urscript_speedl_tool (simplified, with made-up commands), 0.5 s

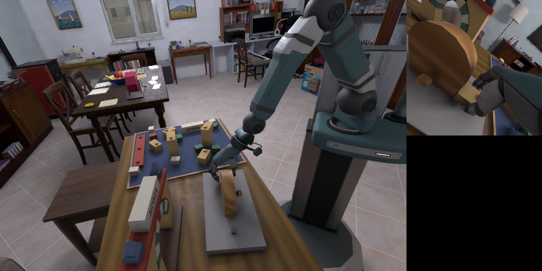R 31 541 552, 0 99 -11, -100 0 -3, 35, tips 15 21 124, 21 71 125, 5 71 126. Base. Camera 589, -5 53 85, 100 9 0

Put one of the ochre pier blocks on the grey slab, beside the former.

speedl(in_tool([0.000, 0.000, 0.000, 0.00, 0.00, 0.00]), a=5)
rq_move(99)
set_thumb([-0.001, -0.034, 0.002])
set_index([0.000, 0.031, 0.001])
set_middle([0.000, 0.028, 0.001])
set_base([0.000, 0.000, 0.000])
